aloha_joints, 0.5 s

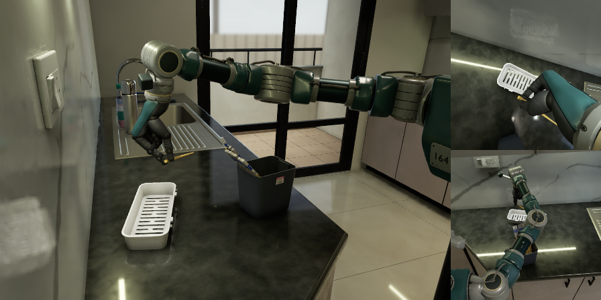R joints 93 35 -75 53 75 -98 40, 662 -264 199, -43 19 -88, 80 -37 -47, 0, tips 15 35 124, 17 52 126, 6 45 63, -10 42 56, -22 42 51. Torso joints 704. Camera 759 454 483, -30 -89 -35, -95 32 1
[1.624, 0.613, -1.310, 0.929, 1.310, -1.711, 0.706, 0.00, 0.015, 0.035, 0.124, 0.017, 0.052, 0.126, 0.006, 0.045, 0.063, -0.010, 0.042, 0.056, -0.022, 0.042, 0.051, 0.704]

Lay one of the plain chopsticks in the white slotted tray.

[1.511, 0.405, -1.393, 0.696, 1.164, -1.550, 0.518, 0.00, 0.018, 0.048, 0.121, 0.018, 0.047, 0.123, 0.006, 0.045, 0.063, -0.011, 0.043, 0.055, -0.022, 0.042, 0.051, 0.704]
